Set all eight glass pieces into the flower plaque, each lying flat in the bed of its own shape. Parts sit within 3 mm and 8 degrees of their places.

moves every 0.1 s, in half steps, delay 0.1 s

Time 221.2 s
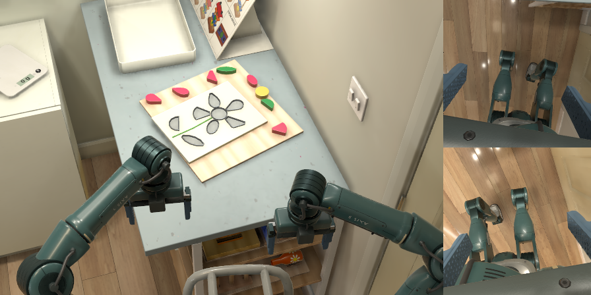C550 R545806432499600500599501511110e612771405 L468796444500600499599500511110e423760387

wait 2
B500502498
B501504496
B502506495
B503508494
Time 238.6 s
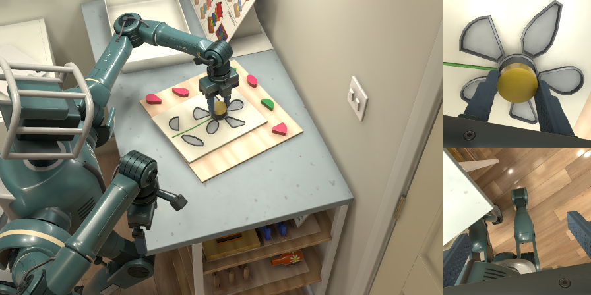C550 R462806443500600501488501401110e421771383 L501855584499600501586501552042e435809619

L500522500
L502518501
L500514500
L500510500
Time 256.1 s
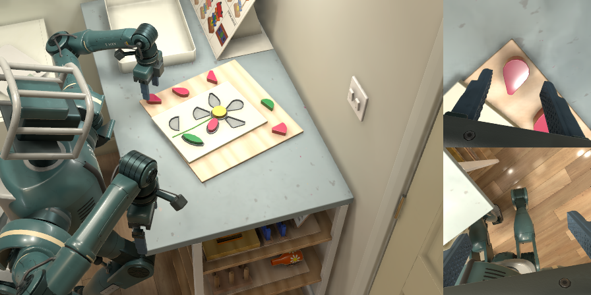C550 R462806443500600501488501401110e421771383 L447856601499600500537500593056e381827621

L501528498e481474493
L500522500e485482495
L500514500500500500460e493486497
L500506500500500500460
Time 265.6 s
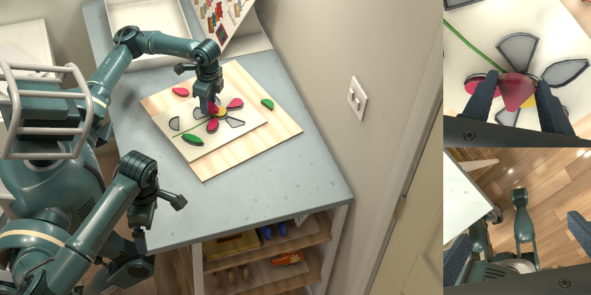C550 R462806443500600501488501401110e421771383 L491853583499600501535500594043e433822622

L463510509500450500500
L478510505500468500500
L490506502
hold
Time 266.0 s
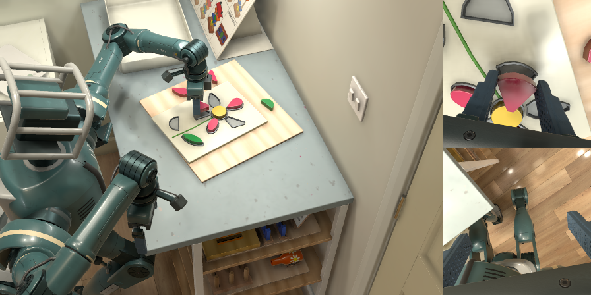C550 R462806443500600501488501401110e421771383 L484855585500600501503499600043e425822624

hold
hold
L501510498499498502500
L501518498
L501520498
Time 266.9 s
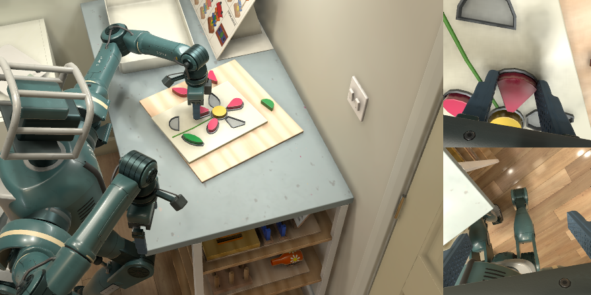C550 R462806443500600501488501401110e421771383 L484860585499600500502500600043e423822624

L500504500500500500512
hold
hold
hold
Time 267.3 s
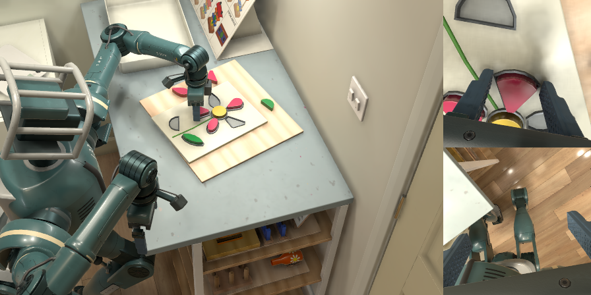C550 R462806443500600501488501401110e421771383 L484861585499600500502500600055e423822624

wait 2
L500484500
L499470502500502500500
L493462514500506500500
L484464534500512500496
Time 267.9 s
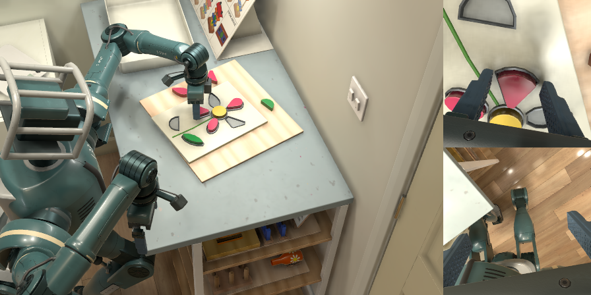C550 R462806443500600501488501401110e421771383 L484858585499600500502500600055e424822624

L468474562500524500500
L457486581500532500500
L457498586500534500500e425504509
L461504577500530500500e436508505
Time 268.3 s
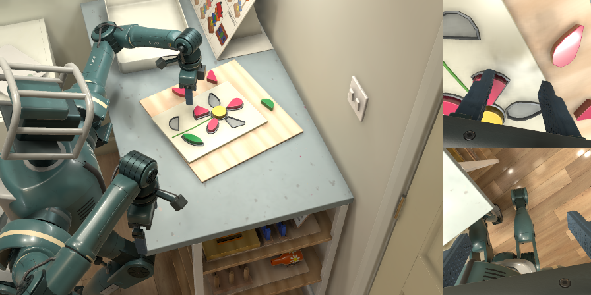C550 R462806443500600501488501401110e421771383 L478852596499600500517500598051e414821626

L472510553502522501500
L482512533502512501500
L492508516502506501500
hold
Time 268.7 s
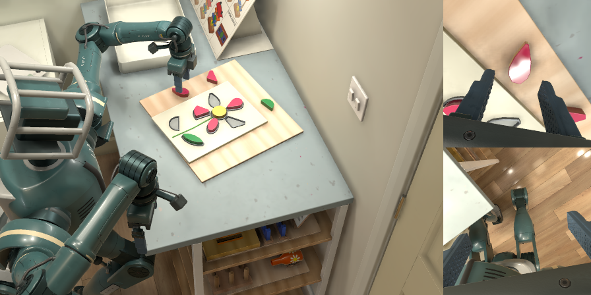C550 R462806443500600501488501401110e421771383 L471854609498600500534500594051e403823626

L500500500
hold
L500504500
L499516497
L499530497498500499500
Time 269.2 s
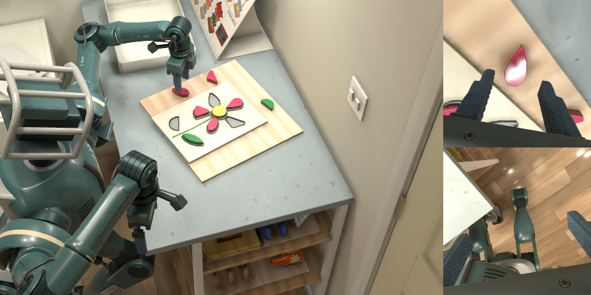C550 R462806443500600501488501401110e421771383 L471854609498600501534500594051e403822626

L499536497
L500534500
L500526500
L500516500501498498460
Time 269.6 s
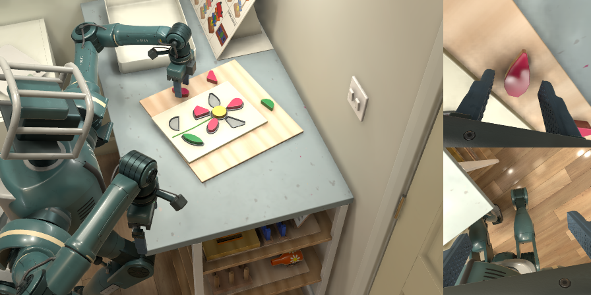C550 R462806443500600501488501401110e421771383 L471861608499600500534501594051e401822626

L500508500501498498460
L500502500500500500460
L500500500500500500461
L500500500500500500500
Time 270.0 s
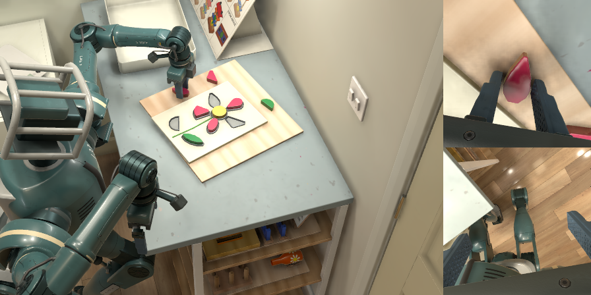C550 R462806443500600501488501401110e421771383 L471863609499600500533500594030e400822626

hold
L500496500
L500482500
L503466499500502500500
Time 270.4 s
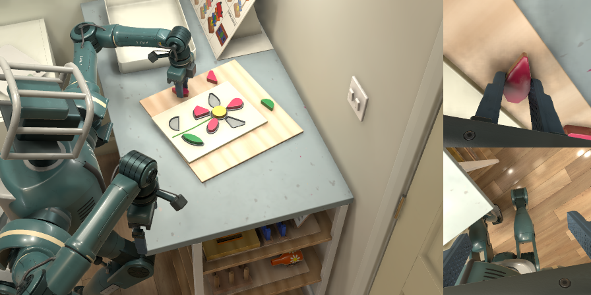C550 R462806443500600501488501401110e421771383 L471863608499600500533500594028e400822626

L512458494500512500500
L523458489500526500500
L545466479500548500500
L562478472500566500500
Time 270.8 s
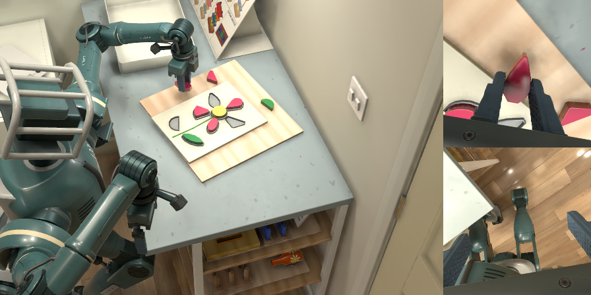C550 R462806443500600501488501401110e421771383 L474854607499600500545500589028e405822626

L573492468500576500500
L571502467500576500500
L566506469501570498500
L557508474501558498500
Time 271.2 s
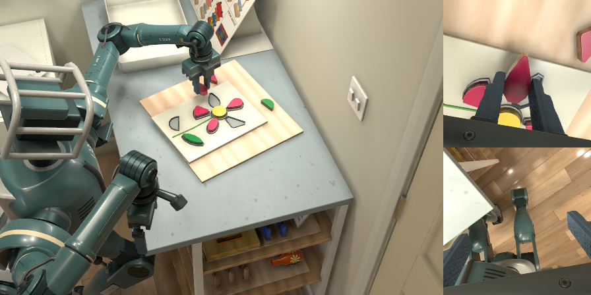C550 R462806443500600501488501401110e421771383 L489853600498600500584501554028e421822625

L542508482500542500500
L525510490500526500500
L511508496500512500500
hold
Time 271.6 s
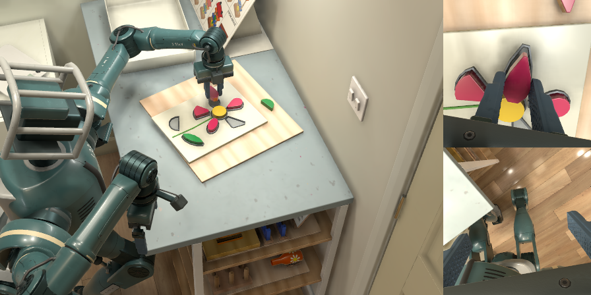C550 R462806443500600501488501401110e421771383 L496855597499600500595501530028e430822623

hold
hold
L500510500501500498500
L500520500
L500522500
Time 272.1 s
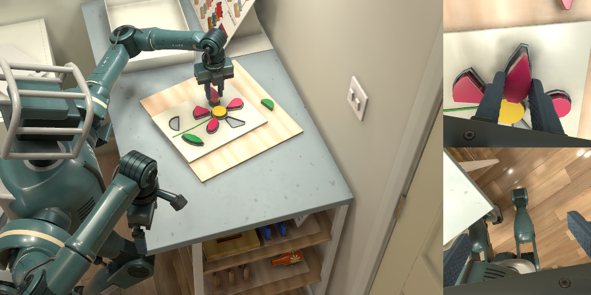C550 R462806443500600501488501401110e421771383 L497856597499600501596501529028e430822623

L500518500
L500514500
L500510500
L500506500
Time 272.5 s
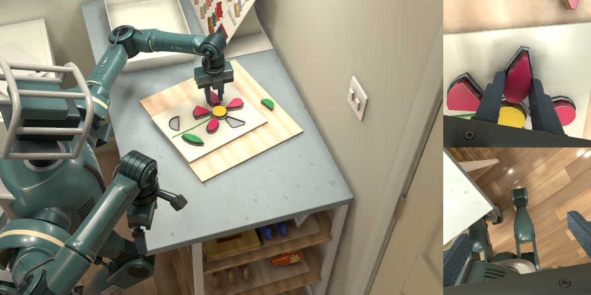C550 R462806443500600501488501401110e421771383 L497860597499600501596500529028e429823623

L500504500500500500512
hold
hold
hold
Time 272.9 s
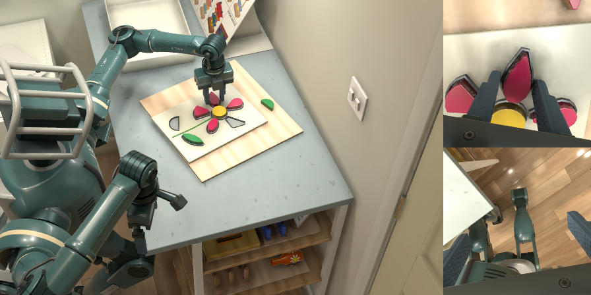C550 R462806443500600501488501401110e421771383 L497861597499600501596500529040e429823623

hold
hold
L500484500
L499470502
L497460516498500499500
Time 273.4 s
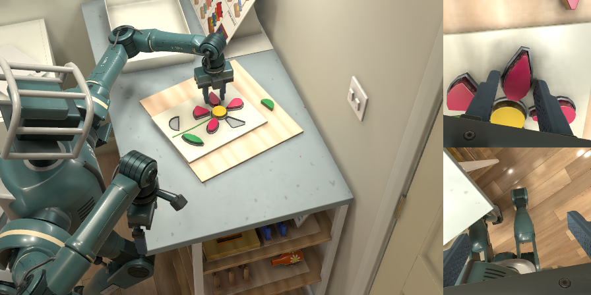C550 R462806443500600501488501401110e421771383 L497858597499600501596500529040e429823623

L497462539494500499511
L494472573490500498500
L491486598487500496500
L489498601487498496500
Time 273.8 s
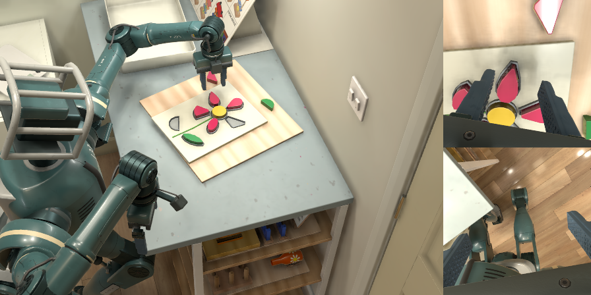C550 R462806443500600501488501401110e421771383 L496852607501600496596501529051e427822623

L491506589488498497500
L495510562493498497500
L497510539
L499506517
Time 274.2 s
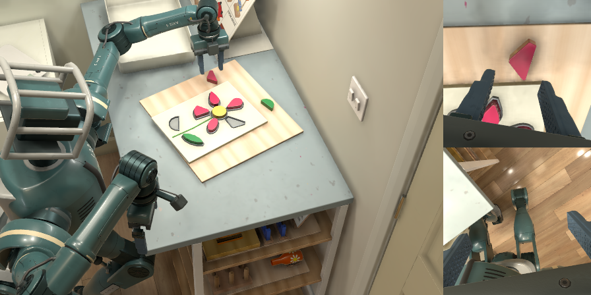C550 R462806443500600501488501401110e421771383 L494853624503599488595501530051e421822625

L500504504500500500500
hold
L500500500
L500500500
L500504500507500503500
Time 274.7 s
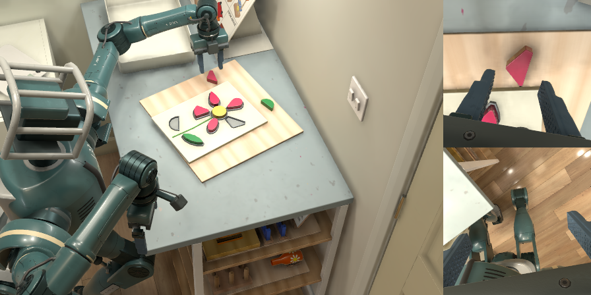C550 R462806443500600501488501401110e421771383 L494854625503599488595501530051e421822625

L498510499515502505500
L498520499519502507500
L498528499517500506500
L500532500
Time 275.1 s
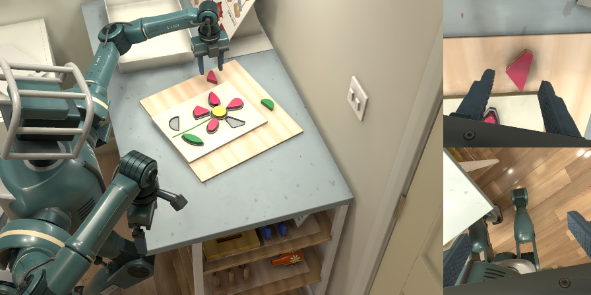C550 R462806443500600501488501401110e421771383 L494856625500600497596501530051e422822625

L500532500504500502500
L499524502
L500516500500500500460
L500508500500500500460
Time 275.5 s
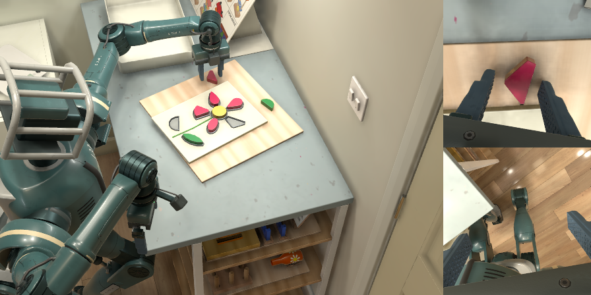C550 R462806443500600501488501401110e421771383 L493862625498600501595501530051e421822625

L500504500500500500460
L500500500500500500460
L500500500500500500467
hold
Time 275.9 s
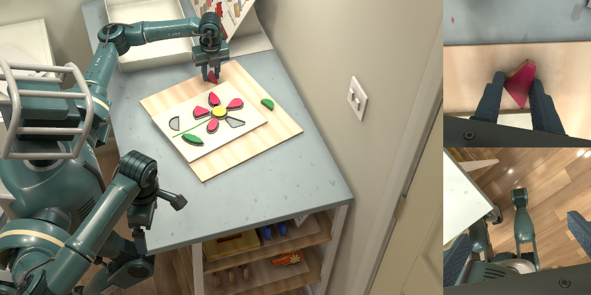C550 R462806443500600501488501401110e421771383 L493863625498600501595501530028e421822625

L500496500
L500482500
L502466496
L506458483500492500500
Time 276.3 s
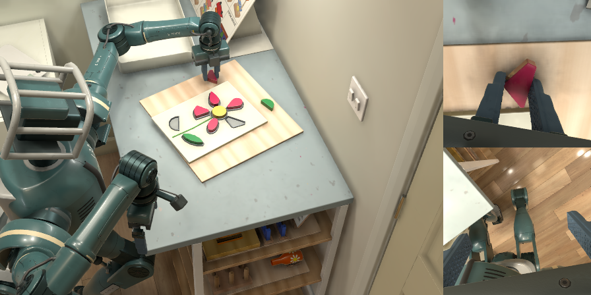C550 R462806443500600501488501401110e421771383 L493862625498600501595501530027e421822625

L514458462500482500500
L525466430500466500500
Re498500499 L535480404500456500500e551494487
L539490390500450500500
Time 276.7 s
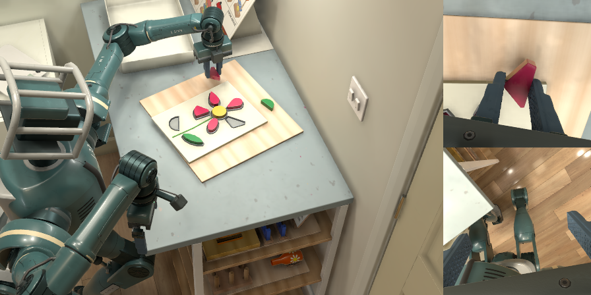C550 R462806443500600501488501401110e421771383 L496853617499600501591501542027e426822624

L540496388500448500500
L538502387500446500500
L539504390500446500500
L535504399498452499500
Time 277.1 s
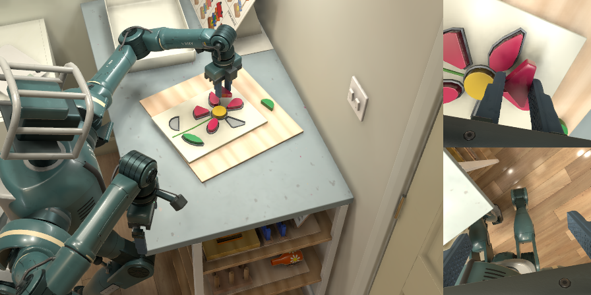C550 R462806443500600501488501401110e421771383 L505852595499600501570500571027e439821619

L530508414498458499500
L522510440498470499500
L514512462500480500500
L506508483
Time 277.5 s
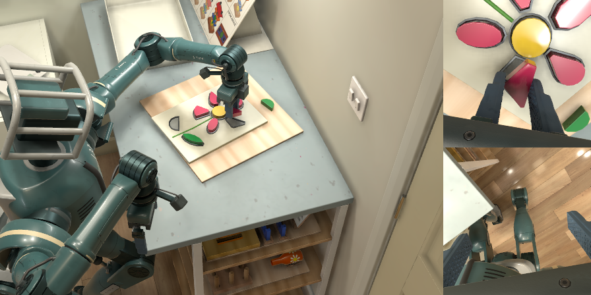C550 R462806443500600501488501401110e421771383 L511854577499600501546500589027e451822613

hold
hold
hold
hold
L504510502
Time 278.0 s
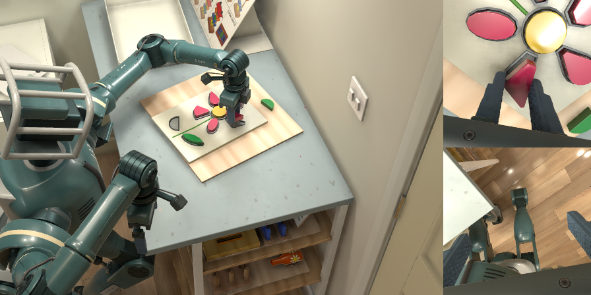C550 R462806443500600501488501401110e421771383 L512855574499600501543500590027e452822612

L506520501
L504522500
L502518501
L500514500
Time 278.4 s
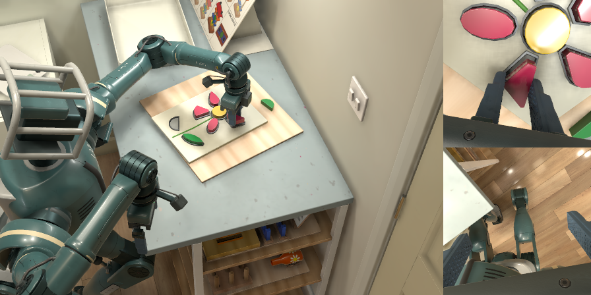C550 R462806443500600501488501401110e421771383 L513858575499600501543500590027e452823612

L500510500
L500506500
L500504500500500500511
L500502500
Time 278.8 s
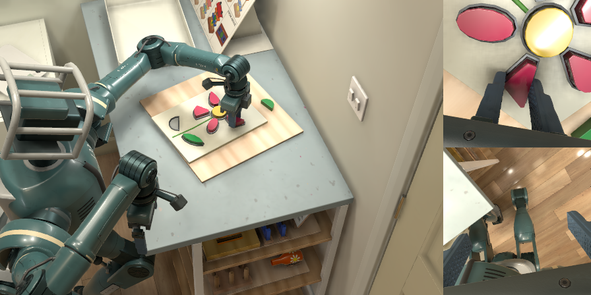C550 R462806443500600501488501401110e421771383 L512860575499600501543500590028e452824612

hold
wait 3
L500486500
L502470501500502500500
L512460508498506499500
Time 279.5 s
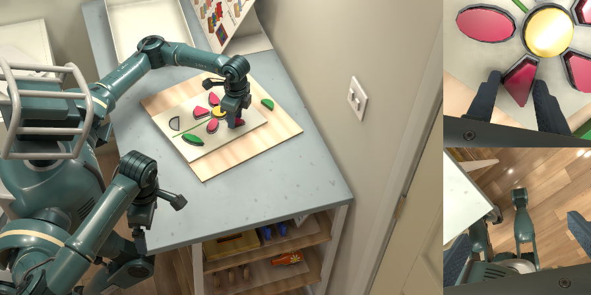C550 R462806443500600501488501401110e421771383 L512860575499600501543500590038e452824612

L525464521500510500507
L550474539500520500500
L569482555500526500500e533484473
L577494561500530500500e534482470
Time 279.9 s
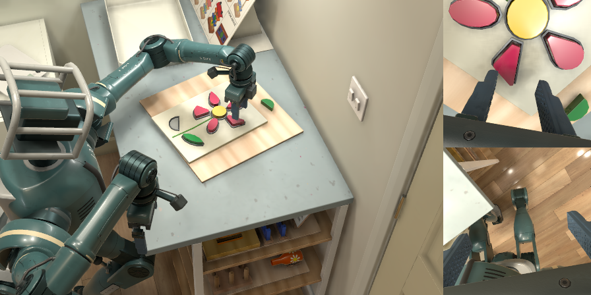C550 R462806443500600501488501401110e421771383 L520852580499600500552500585045e457820608

L577500561500532500500
L573506557501530498500
L564510548501524498500
L545510535501518498500
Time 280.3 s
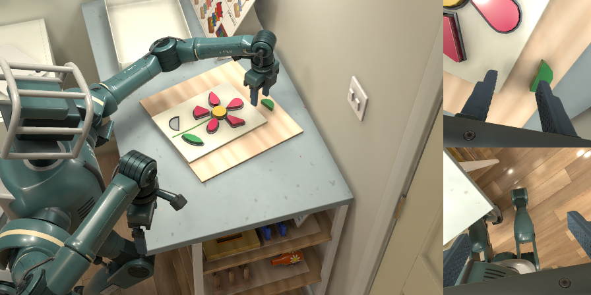C550 R462806443500600501488501401110e421771383 L533852591498600500567502574045e463818602

L529510523503512499500
L515508511
hold
hold
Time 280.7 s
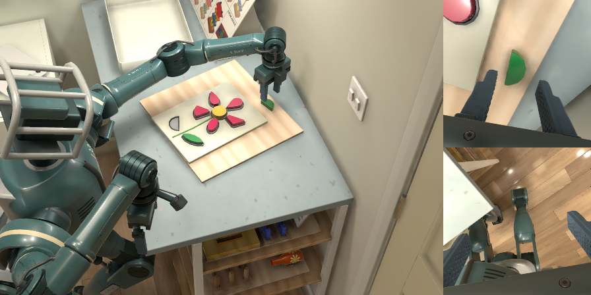C550 R462806443500600501488501401110e421771383 L540854596498600501574501568045e468817597

hold
L498518499
L496536498
L496540498498500499500
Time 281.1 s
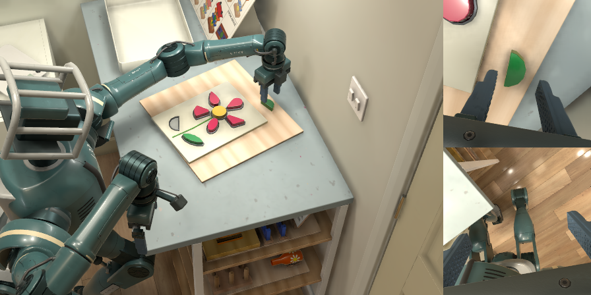C550 R462806443500600501488501401110e421771383 L540856596498600501574501568045e468817597

L498534499
L500524500
L500518500500500500460
L500508500500500500460
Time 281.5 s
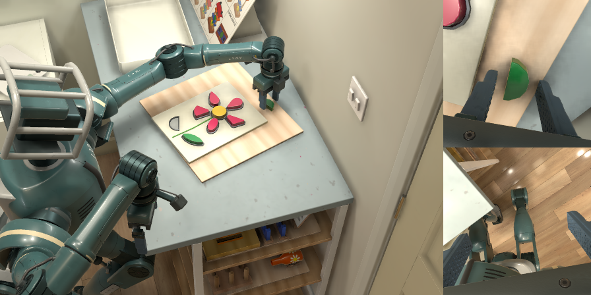C550 R462806443500600501488501401110e421771383 L539863596499600500574501568045e466821599

L500502500500500500460
L500500500500500500463
hold
hold
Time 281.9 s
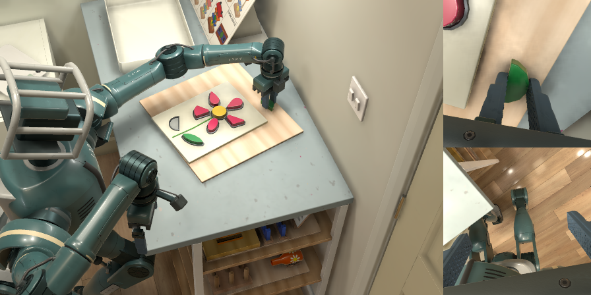C550 R462806443500600501488501401110e421771383 L539863596499600500574501568022e466821599

L500496500
L500482500
L498466499500498500500
L487456496500486500500
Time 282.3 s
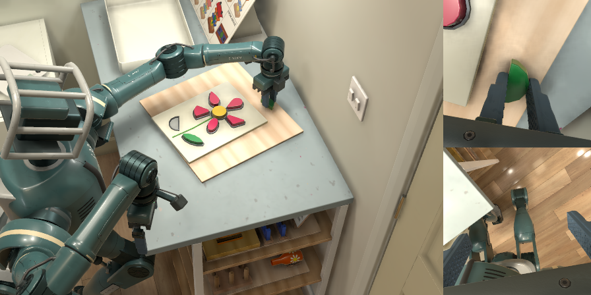C550 R462806443500600501488501401110e421771383 L539861596499600500574501568022e466821599

L467456491500468500500
L439466484500442500500
L416480476500422500500
L405494472499410502500
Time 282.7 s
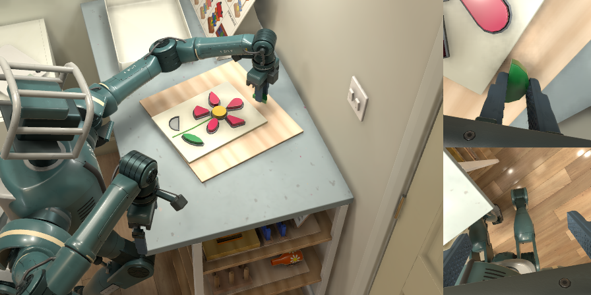C550 R462806443500600501488501401110e421771383 L531853594499600501550500586022e462819604

L403498471499408502500
L403502471498408504500
L403502471499406502500
L403502471499406502500
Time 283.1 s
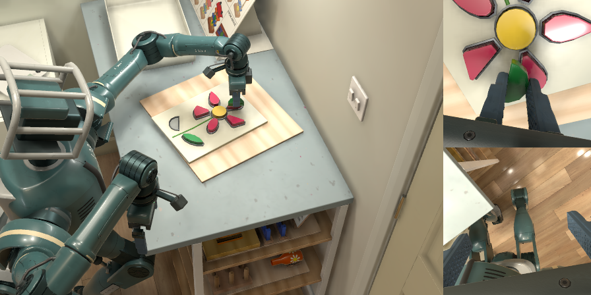C550 R462806443500600501488501401110e421771383 L509853587500600501479499598022e445822617

L404502470499406502500
L404502470499406502500
L404502470499408502500
L403502471497408501500
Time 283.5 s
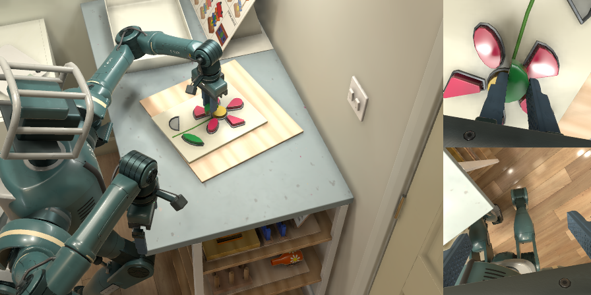C550 R462806443500600501488501401110e421771383 L491853582500600501429499570022e435822621

L405504472497408501500
L413506474498416504500
L425510475498428504500
L447512481499448502500
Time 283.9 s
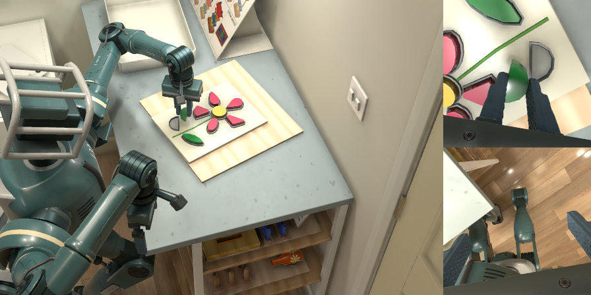C550 R462806443500600501488501401110e421771383 L473854576499600501401499516022e422822625

L466510488499466502500
L485506495499484502500
hold
hold
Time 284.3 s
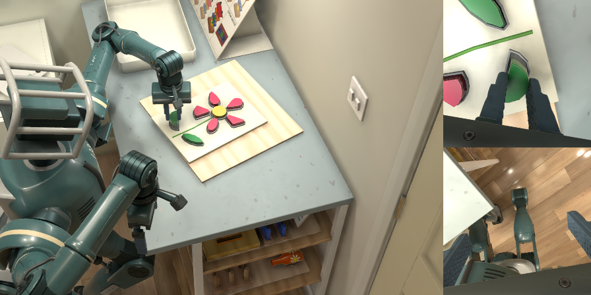C550 R462806443500600501488501401110e421771383 L467855574499600500400499495022e417821625

L500500500500500500500
L500502500
L502508501
L502514501499500497500
L502516501
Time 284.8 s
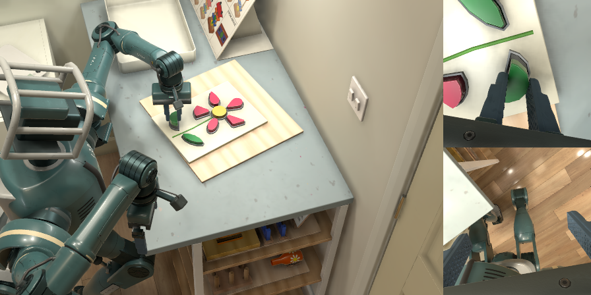C550 R462806443500600501488501401110e421771383 L467857574499600500400499495022e417821625

L500516500
L500514500
L500510500
L500506500
